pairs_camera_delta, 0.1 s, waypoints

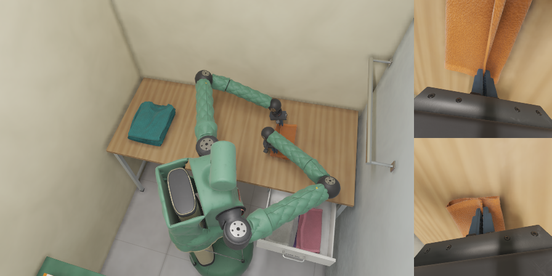R 464 90 2076, 39 56 73, -88 -1 48, 4. L 530 -99 2189, 39 57 73, -88 -1 48, 4. Base. Camera 2698, -10 -53 -84

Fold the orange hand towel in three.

R: position x=-7 y=+1 z=+5 rotation rx=+0.1 ry=-0.5 rz=+0.3 grip=+10 | L: position x=-8 y=+1 z=+5 rotation rx=+0.1 ry=-0.3 rz=+0.0 grip=+6 | base forward=+0 left=+0 turn_left=+0.0
